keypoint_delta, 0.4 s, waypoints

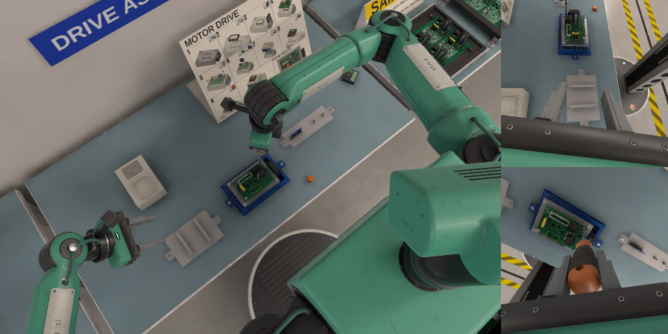R 36 853 377, 0 100 0, 21 0 98, 33. L -221 840 146, 64 68 34, 46 1 -89, 48. Base. Camera 1064, 1 94 34, 100 -1 0

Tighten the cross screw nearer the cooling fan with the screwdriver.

R500502499481501540517501466 L500500500 B500500500
